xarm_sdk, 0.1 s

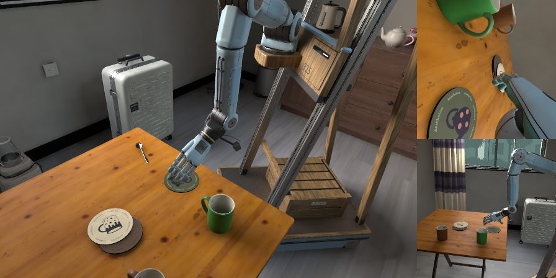R 622 326 689, 53 -19 -83, 39 92 3, 96, tips 15 -31 111, 21 124 111, 4 125 113, -13 126 109, -29 121 88. Camera 649 1048 1338, -12 -81 -58, -99 11 6
arm.set_servo_cartesian([622.1, 326.2, 688.8, 177.9, 34.3, 156.0])
arm.set_gripper_position(850)
arm.move_thumb(14.9, -31.2, 111.4)
arm.move_index(21.3, 124.2, 111.2)
arm.move_middle(3.9, 124.8, 112.5)
arm.move_ring(-12.6, 126.0, 109.1)
arm.move_little(-29.4, 121.3, 87.9)

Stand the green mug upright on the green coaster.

arm.set_servo_cartesian([594.3, 362.3, 740.6, 177.8, 36.0, 160.0])
arm.move_thumb(14.8, -31.4, 111.3)
arm.move_index(21.4, 124.2, 111.1)
arm.move_middle(4.0, 125.0, 112.4)
arm.move_ring(-12.6, 126.2, 109.0)
arm.move_little(-29.0, 121.7, 87.4)
